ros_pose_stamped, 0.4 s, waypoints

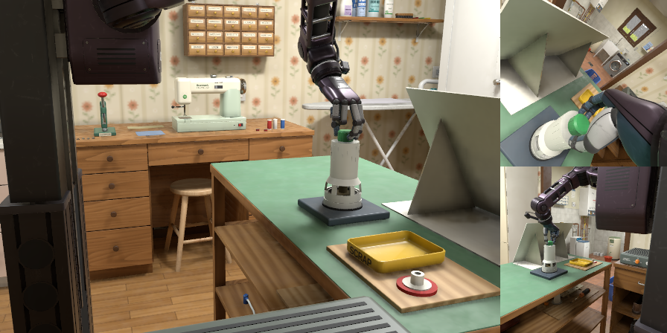R 496 -67 176, 0 0 -100, 29 -96 0, 36, tips 12 15 105, 20 64 106, 5 64 105, -8 34 55, -18 33 50. Base. Camera 93 -977 334, 21 95 -23, 98 -21 0
pose: {position: {x: 0.4959, y: -0.0670, z: 0.1757}, orientation: {x: -0.990, y: -0.144, z: 0.000, w: 0.001}}
gripper: {position: 0.0360}
thumb: {thumb_x: 0.0125, thumb_y: 0.0150, thumb_z: 0.1046}
index: {index_x: 0.0198, index_y: 0.0637, index_z: 0.1057}
middle: {middle_x: 0.0050, middle_y: 0.0636, middle_z: 0.1051}
ring: {ring_x: -0.0085, ring_y: 0.0340, ring_z: 0.0554}
little: {little_x: -0.0176, little_y: 0.0332, little_z: 0.0500}
base: {forward: 0.0000, left: 0.0000, turn_left: 0.000}

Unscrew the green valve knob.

pose: {position: {x: 0.4960, y: -0.0683, z: 0.1761}, orientation: {x: -0.989, y: -0.146, z: 0.002, w: 0.001}}
gripper: {position: 0.0277}
thumb: {thumb_x: 0.0125, thumb_y: 0.0200, thumb_z: 0.1046}
index: {index_x: 0.0198, index_y: 0.0577, index_z: 0.1057}
middle: {middle_x: 0.0050, middle_y: 0.0586, middle_z: 0.1051}
little: {little_x: -0.0174, little_y: 0.0332, little_z: 0.0501}
base: {forward: -0.0001, left: 0.0001, turn_left: 0.000}
